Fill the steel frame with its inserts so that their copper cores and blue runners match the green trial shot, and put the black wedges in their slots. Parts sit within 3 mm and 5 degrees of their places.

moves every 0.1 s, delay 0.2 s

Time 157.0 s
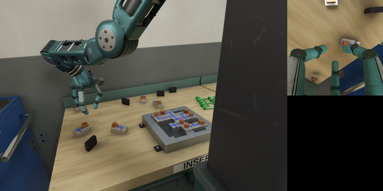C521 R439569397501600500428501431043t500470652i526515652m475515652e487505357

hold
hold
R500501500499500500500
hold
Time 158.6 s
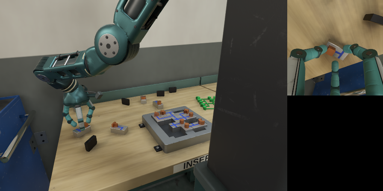C521 R437581391500600500441500419043t500470652i526515652m475515652e486505355

Rt500502500i499499500m501499500
Rt500505500i496498500m503498500
hold
Rt500499500i496498500m503498500
Ri496498500m503498500
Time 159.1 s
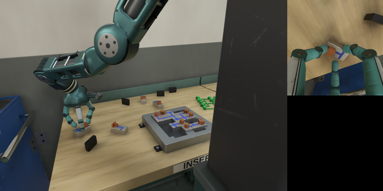C521 R437581391500600500441500419037t500473653i523513652m477513652e486505355

R500500500i496498500m503498500
Ri496498500m503498500
Ri496498500m503498500
Ri496498500m503498500
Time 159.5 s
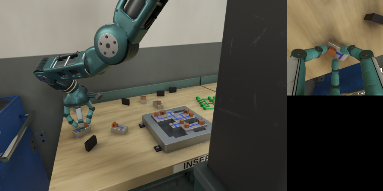C521 R437581391500600500441500419033t500470653i519511652m480512652e486505355

Ri496498500m503498500
Ri496498500m503498500
Ri496498500m503498500
Ri496498500m503498500
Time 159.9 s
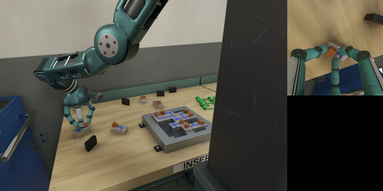C521 R437581391500600500441500419027t500470653i515508652m483510652e486505355

Ri496498500m504498500
Ri496497500
Ri496497500m504498500
Ri498499500m504498500
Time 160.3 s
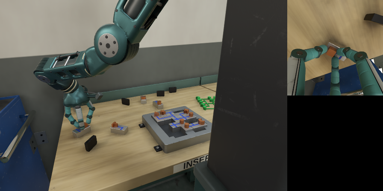C521 R437581391500600500441500419021t500470652i510506653m487507652e486505355

Ri500500499m504498500
Rm504498500
Rm504498500
Rt500504499i495497498m504498498
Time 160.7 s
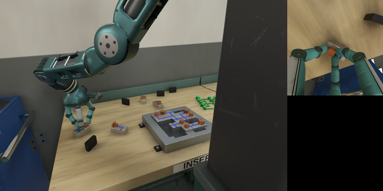C521 R437581391500600500441500419018t500471652i510506652m491505653e486505355

Rt500517494i480488487m519489487
Rt500531484i465480469m533481468
Rt500540473i459476450m540477450
R500498500t500538474i460477451m539477451
R500487500t500539475i460477452m540477452
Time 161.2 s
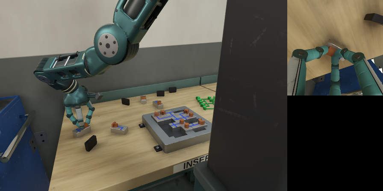C521 R437581391500600500441500419009t500475651i505503650m495503650e486505355

R500473500t500538475
R500465500
R501464499
R501465499
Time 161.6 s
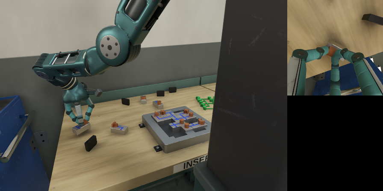C521 R437574391500600500441500419008t500475651i505503650m495503650e488507354

R500467500
R500478500
hold
hold
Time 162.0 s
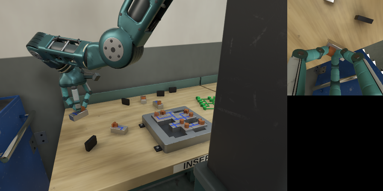C521 R437560391500600500441500419008t500475651i505503650m495503650e488507354

hold
hold
B492500500
B480500500
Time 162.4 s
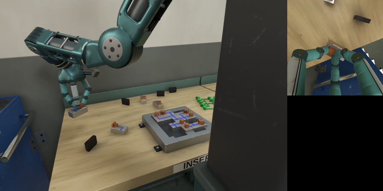C521 R437560391500600500441500419008t500475651i505503650m495503650e488507354

B472500500
B475500500
B487500500
hold
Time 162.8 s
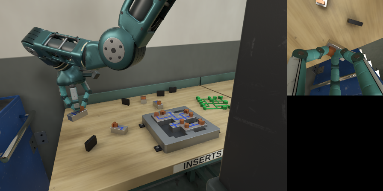C521 R440559381500600500441500419008t500475651i505503650m495503650e491507345

hold
hold
hold
hold
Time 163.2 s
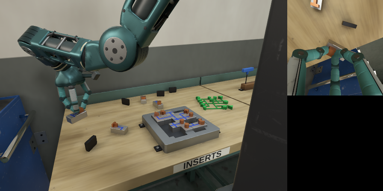C521 R439560382500600500441500419008t500475651i505503650m495503650e491507344

hold
hold
hold
hold
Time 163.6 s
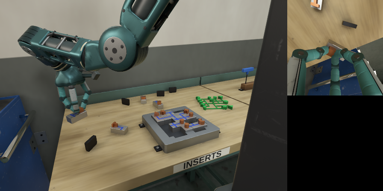C521 R440559380500600500441500419008t500475651i505503650m495503650e491507344

R507499506
R517498508500502500500
R533498514500503500500
R545498521500504500500
